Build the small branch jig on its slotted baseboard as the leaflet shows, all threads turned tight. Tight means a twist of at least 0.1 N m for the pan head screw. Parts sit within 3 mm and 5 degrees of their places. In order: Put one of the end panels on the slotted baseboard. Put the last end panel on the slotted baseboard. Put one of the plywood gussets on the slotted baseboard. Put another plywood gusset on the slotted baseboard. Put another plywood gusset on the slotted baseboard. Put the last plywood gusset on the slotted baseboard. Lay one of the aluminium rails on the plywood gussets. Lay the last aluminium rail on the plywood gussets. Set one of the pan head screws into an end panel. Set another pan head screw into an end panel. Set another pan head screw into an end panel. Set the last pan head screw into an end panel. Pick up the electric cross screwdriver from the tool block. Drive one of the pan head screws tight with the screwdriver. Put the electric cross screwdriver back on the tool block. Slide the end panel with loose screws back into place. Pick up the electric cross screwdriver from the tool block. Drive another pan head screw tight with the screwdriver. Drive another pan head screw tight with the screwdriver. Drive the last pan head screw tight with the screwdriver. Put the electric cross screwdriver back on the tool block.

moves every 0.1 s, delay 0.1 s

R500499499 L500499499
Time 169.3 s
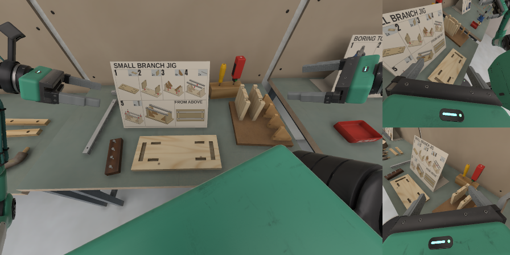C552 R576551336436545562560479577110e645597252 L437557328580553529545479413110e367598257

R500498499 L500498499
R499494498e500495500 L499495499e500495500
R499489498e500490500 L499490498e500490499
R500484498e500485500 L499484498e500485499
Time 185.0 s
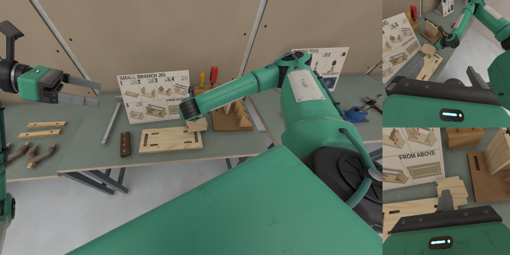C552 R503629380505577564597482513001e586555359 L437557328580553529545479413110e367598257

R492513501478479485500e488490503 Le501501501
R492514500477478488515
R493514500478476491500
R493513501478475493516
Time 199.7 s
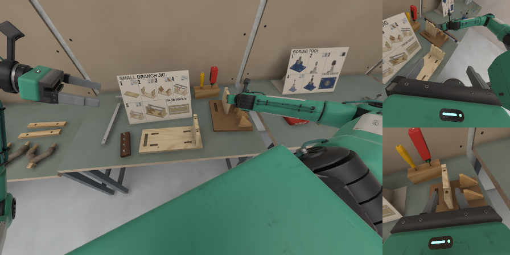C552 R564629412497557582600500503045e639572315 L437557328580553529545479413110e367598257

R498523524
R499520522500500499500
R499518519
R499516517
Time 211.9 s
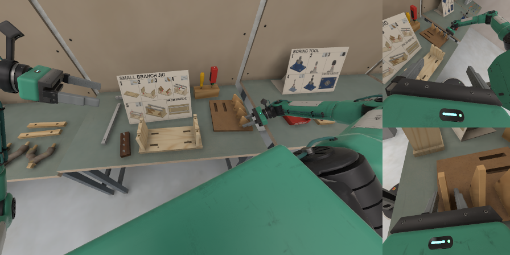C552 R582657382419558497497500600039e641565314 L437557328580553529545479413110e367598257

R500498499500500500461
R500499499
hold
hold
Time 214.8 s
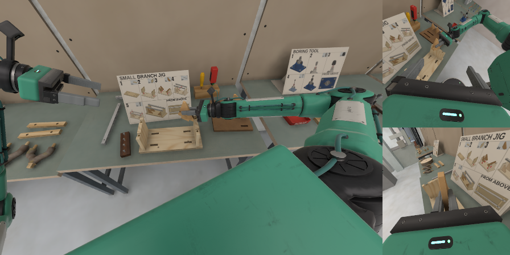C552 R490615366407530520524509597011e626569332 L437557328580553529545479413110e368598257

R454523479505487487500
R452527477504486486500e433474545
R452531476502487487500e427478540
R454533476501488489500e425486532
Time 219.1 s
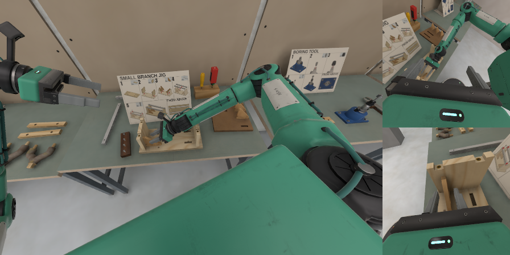C552 R450645349416554492491500600038e573567361 L437557328580552529545479413110e368598257

R541457510497501518500
R547463513497501517500
R551468516499501516500e559504470
R553474518500501514500e553500469
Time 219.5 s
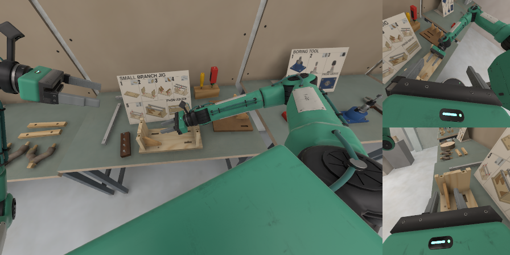C552 R468629353406533492492502600038e600570352 L437557328580553529545479413110e368598257

R554479520501502512500e546498469
R555485520502502509500
R556489521503502506500
R556492521503502504500
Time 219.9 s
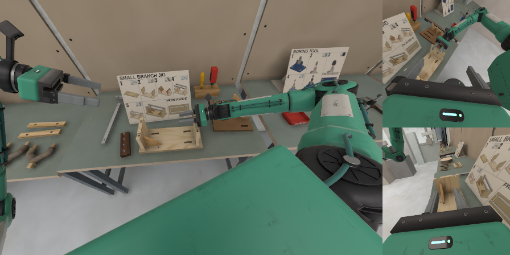C552 R490620362402519495495499600038e621568338 L437557328580553529545479413110e367598257

R556495521503502502500
R555498521503502500500
R555500522503501498500
R555503522503501496500
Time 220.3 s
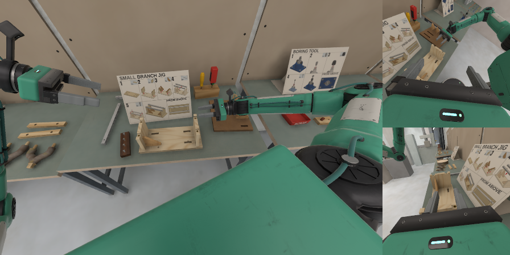C552 R514619371402517499498495600038e633563326 L437557328580553529545479413110e367598257

R556505521503501494500
R555507521502501492500
R555509521501501490500
R555511521500500489500
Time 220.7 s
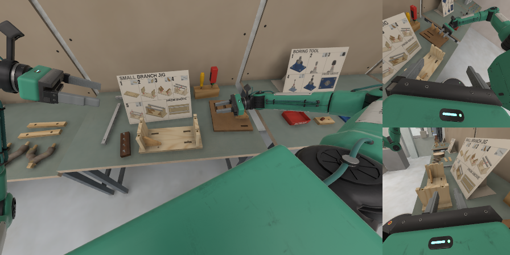C552 R538622381404527501499492600038e640559318 L437557328580553529545479413110e367598257

R555513521499500488500
R554514521498500486500
R555516520497500485500
R555518520496500486500
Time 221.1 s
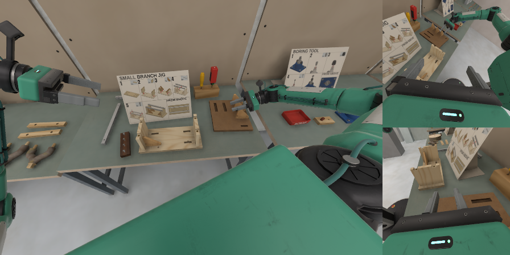C552 R562628390410544500497494600038e642557314 L437557328580553529545479413110e367598257

R552520519496500488500e492501513 Le501501501
R545522518497500492500
R537521516499500496500
R526520511500500498500
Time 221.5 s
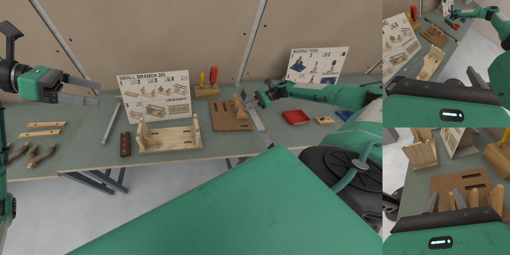C552 R584637398417556497497500600038e639558318 L437557328580553529545479413110e367598257

R516514507
R507507503
hold
R499499499
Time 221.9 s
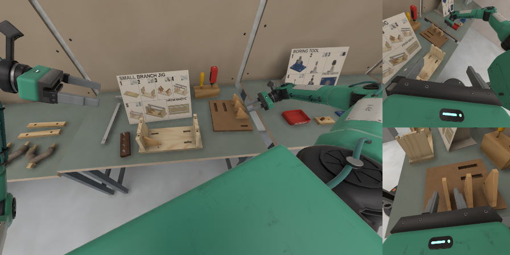C552 R590642401418557497497500600038e636561323 L437557328580553529545479413110e367598257

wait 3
R499498498
R498498498
hold
hold
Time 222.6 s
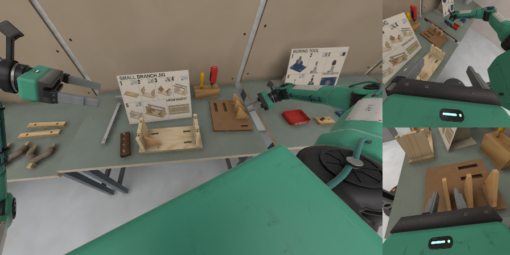C552 R590642401418557497497500600038e636561323 L437557328580553529545479413110e367598257

hold
R493510498500501499500
R487520497
R485524497
R487522498
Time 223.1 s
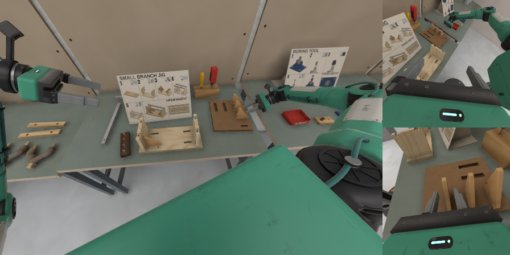C552 R587646400418558498497500600038e635562324 L437557328580553529545479413110e367598257

R487521498
R488519498
R492511499500500499500
hold
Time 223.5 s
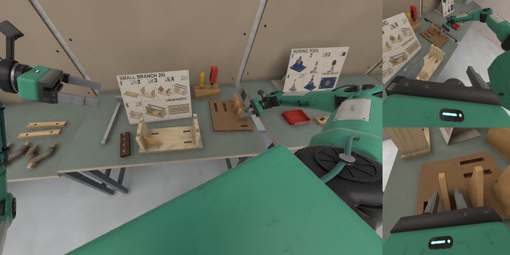C552 R582656400418558498497500600038e631566328 L437557328580553529545479413110e367598257

hold
R500498498500500500462
hold
R499499499
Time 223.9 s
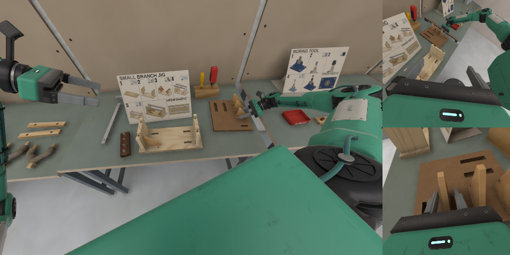C552 R581657400419559498497500600030e631566328 L437557328580553529545479413110e367598257

hold
hold
hold
R499488499
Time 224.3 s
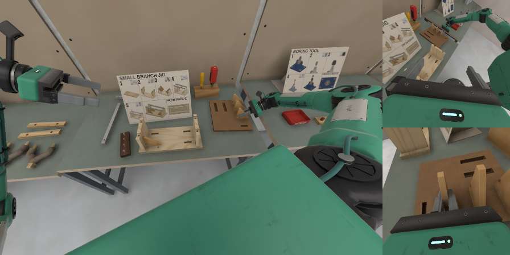C552 R581657400419559498497500600011e631566328 L437557328580553529545479413110e367598257

R495476499
R479466500
R460463501e503487498
R447467501e498490504
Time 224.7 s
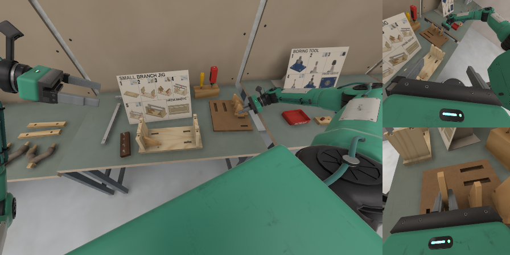C552 R575647401419558498497500600011e633563326 L437557328580553529545479413110e367598257

R443472500e494493508
R440477498e490496513
R440479496500499500500
R439483493500498500500
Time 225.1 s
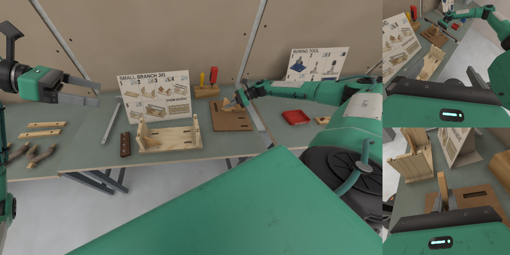C552 R551637401419559497497500600011e632559328 L437557328580553529545479413110e367598257

R438484492
R437487490500498501500
R438490488500498501500e475497524
R438493486500498501500
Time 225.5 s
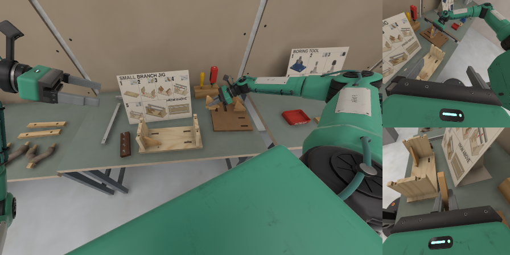C552 R525631398419558495494501600011e625559335 L437556328580553529545479413110e368598257

R438494485501498500500
R438497482
R439500480500499500500
R440503479
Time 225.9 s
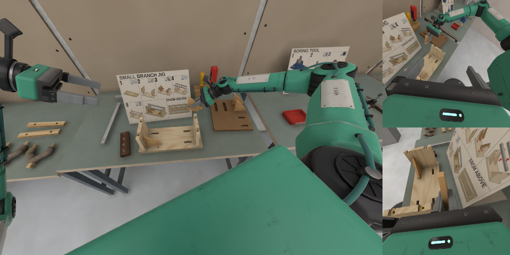C552 R499629392419558493492500600011e613557345 L437556328580553529545479413110e368598257

R441506477e459500523
R442509476e455501522
R443511474e453503520
R445515472e451503518
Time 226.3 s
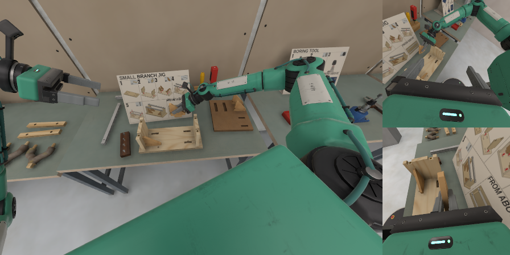C552 R474634383419558493491500600011e597558354 L437557328580553529545479413110e368598257

R447518471
R451522472
R456525475
R466527483
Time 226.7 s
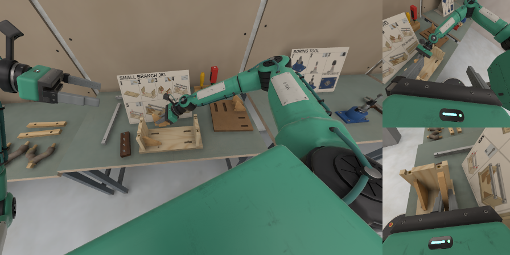C552 R452642371419558493491500600011e577560361 L437557328580553529545479413110e368598257

R477525492
R490516497
R498505499
hold
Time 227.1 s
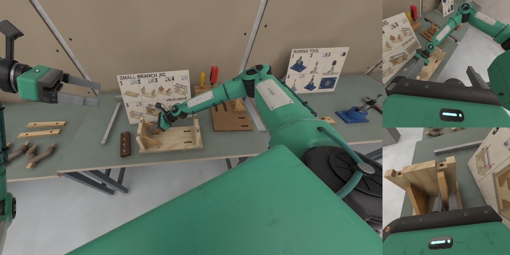C552 R443651368419558493491500600011e565568362 L437557328580553529545479413110e368598257

hold
hold
hold
R501499500
R502499500
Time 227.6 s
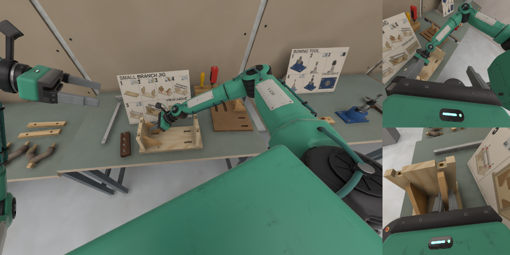C552 R443651368419558493491500600011e565568362 L437557328580553529545479413110e368598257

hold
hold
hold
R495502497
R490506496
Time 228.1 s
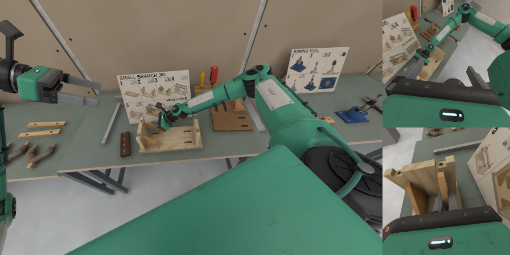C552 R443651368419558493491500600011e566568362 L437557328580553529545479413110e368598257

R492508497
R497508498
R500509499
R500510499
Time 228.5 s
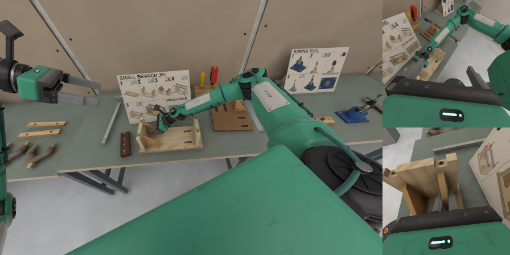C552 R441655368419558493491500600011e563571361 L437557328580553529545479413110e368598257

R500506499
R500501499
hold
hold
R500501499500500500527
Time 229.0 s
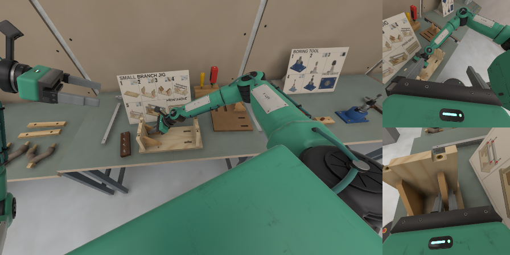C552 R440657368419558493491500600011e562574361 L437556328580553529545479413110e368598257

hold
hold
hold
hold
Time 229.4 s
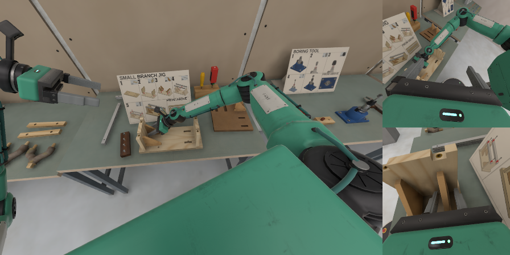C552 R440658368419558493491500600038e562574361 L437557328580553529545479413110e368598257

hold
hold
R509484500
R518470501499501500500
R522464503495508502500
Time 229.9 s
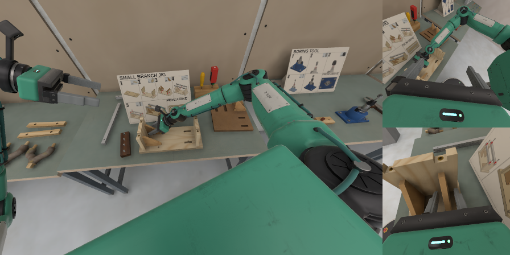C552 R443654368419558493492500600038e564572361 L437557328580553529545479413110e368598257

R521467503489515503500
R519471504484521504500
R518475506481524505500
R519479507480525506500
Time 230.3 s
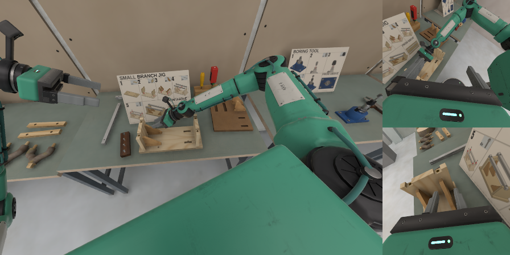C552 R451641370416553504515518597038e574560362 L437556328580553529545479413110e368598257

R520480508480525507500
R522481509480526507500
R523482509481525507500
R523484510481525508500
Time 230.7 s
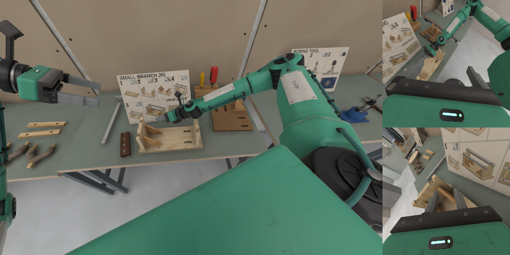C552 R460633374415549521546547576038e584557359 L437556328580553529545479413110e368598257

R524485510480525508500
R525486510480525508500
R525487511481524509500
R526489511481524510500
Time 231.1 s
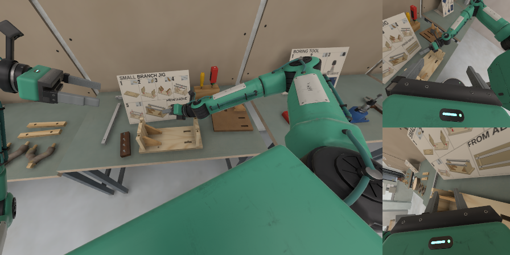C552 R470627378421548538560570539038e595558355 L437556328580553529545479413110e368598257

R527490511481525510500
R527490511481525510500
R527491511481525510500
R527492511481524510500
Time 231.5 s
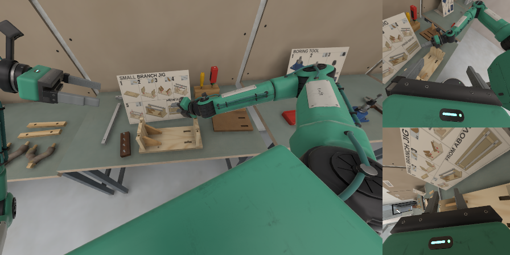C552 R482623384430549552555583495038e605561350 L437556328580553529545479413110e368598257

R528494511481524511500
R528494511482525511500
R528494510482525511500
R529495510482525511500
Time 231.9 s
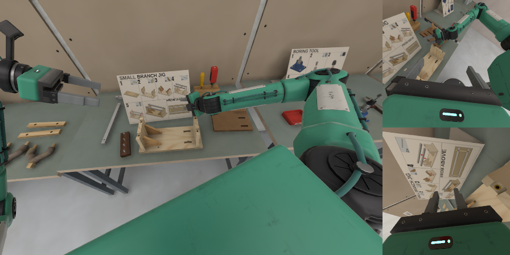C552 R493620388443555561532584455038e612563346 L437556328580553529545479413110e368598257

R529496510482525511500
R529497510483525511500
R529497510483525511500
R529498510483525512500
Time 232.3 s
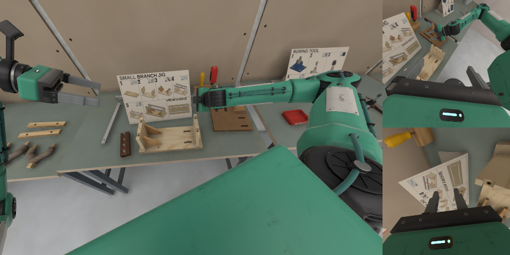C552 R506619393457563565497571429038e618562342 L437556328580553529545479413110e368598257

R529498509483525512500e507494494
R530499509483526511500
R529498509484526511500
R530500509484526511500
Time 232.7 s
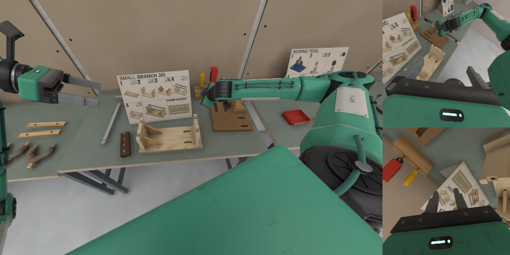C552 R518619397470572562457548423038e622561338 L437557328580553529545479413110e368598257

R530500508484526511500
R530500508484526512500
R529501508485526512500
R529501508485527511500
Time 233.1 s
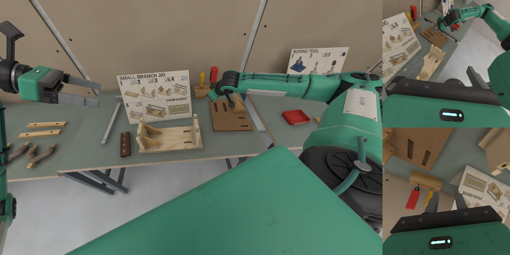C552 R531620401479581554424521439038e626560334 L437557328580553529545479413110e368598257

R529501508485527511500
R529502508485526511500
R530502508485527511500
R530503507485527511500
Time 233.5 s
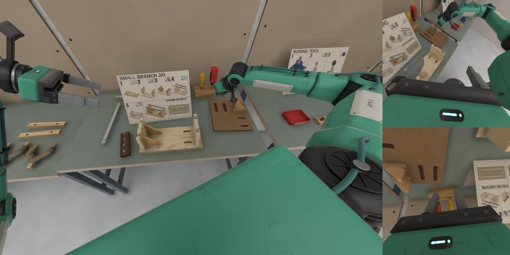C552 R544621405484589542404497472038e629559331 L437557328580553529545479413110e368598257

R528503507485527511500e503497497
R529504507485527511500e502497498
R529504508485527510500e502498498
R529504507485527511500
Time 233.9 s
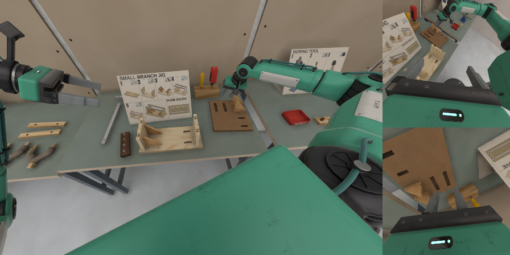C552 R556623408484595528403479515038e631558329 L437557328580553529545479413110e368598257

R527505507485526511500
R528506507485526511500
R528507508485526511500
R528508507485526511500
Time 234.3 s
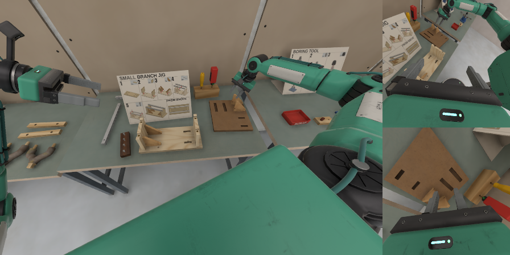C552 R568626412477596515422473556038e632558327 L437557328580553529545479413110e368598257

R527509507485526512500
R525511507484526512500
R524513507484525513500
R520516506484524513500
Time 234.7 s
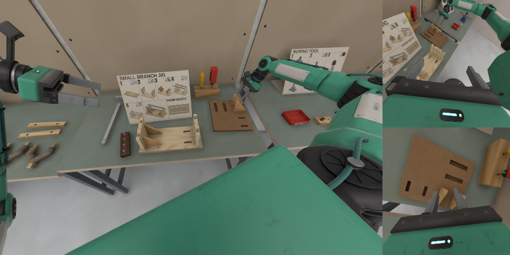C552 R580631415464593504454479586038e632560327 L437557328580553529545479413110e367598257

R516517505485522512500
R510517503487519511500
R506516502489516510500
R502513501491512508500e491506509
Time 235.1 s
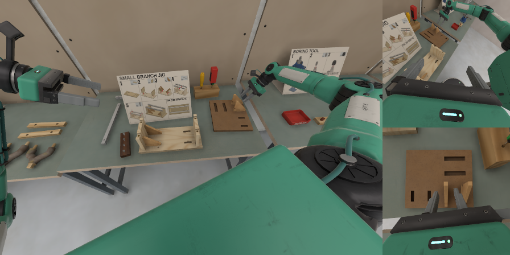C552 R586638417448586499486493599038e630564329 L437557328580553529545479413110e367598257

R501508500494509505500e494504506
R500503500497505502500
hold
hold
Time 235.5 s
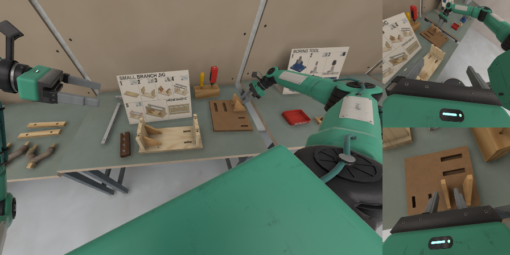C552 R587642418443582498497500600038e628566331 L437557328580553529545479413110e367598257

hold
hold
hold
R499498497
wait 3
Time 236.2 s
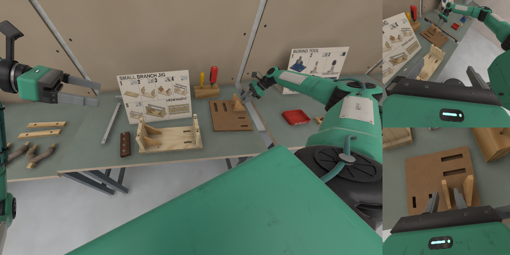C552 R586642418443582498497500600038e628565331 L437557328580553529545479413110e367598257

R496509498
R492519497499500500500
R490523497499500499500
R492521498
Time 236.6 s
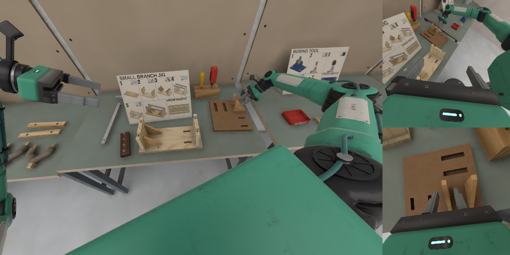C552 R584647417443582497497501600038e627567332 L437557328580553529545479413110e367598257

R493520498
R493517498
R495510498
hold
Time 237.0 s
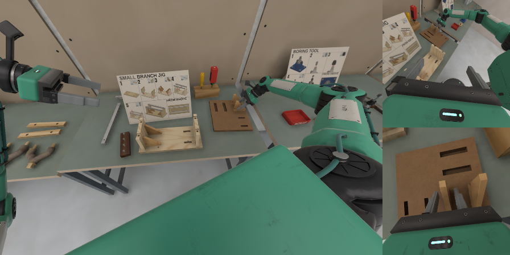C552 R581655417443582497497501600038e624571334 L437557328580553529545479413110e367598257

R500499499
R500498499500500500462
R500499499
hold
hold
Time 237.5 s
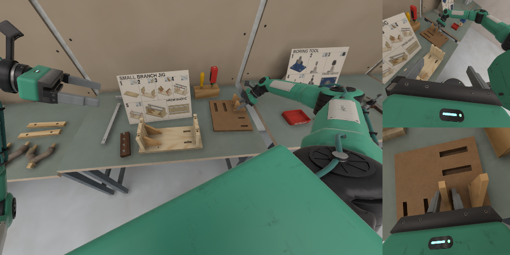C552 R581656417443582497497501600017e624572334 L437557328580553529545479413110e367598257

hold
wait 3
R499487498
R496476498501497500500
R482470499502486499500
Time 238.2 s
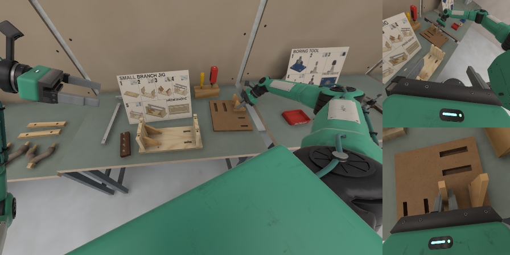C552 R581654417443582497497501600011e624571334 L437557328580553529545479413110e367598257

R466470499502475499500e477495522
R454473498503468498500
R450477497503466498500
R449480494503466499500
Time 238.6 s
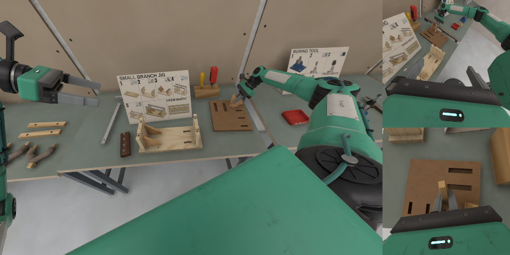C552 R569643417447583483467498594011e618568340 L437557328580553529545479413110e367598257

R451481493504467500500
R451482491504466500500
R450483489504466500500e457495524
R450484486504466500500e459493520
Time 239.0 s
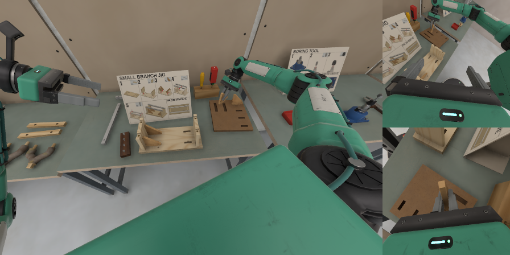C552 R549636415461585464426495567011e603568350 L437557328580553529545479413110e367598257

R451484484503467500500e459494517
R452486482503467500500e458495516
R454488480503467500500e459495514
R455489476503466500500e460496512
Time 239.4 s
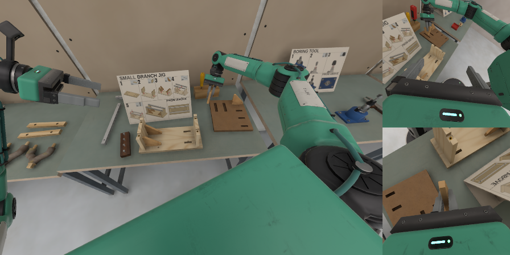C552 R528630409482587453403492523011e588565357 L437557328580553529545479413110e368598257

R456491473503467500500e462496510
R458493470503467500500e465495508
R461496467502466499500
R465499463501466499500
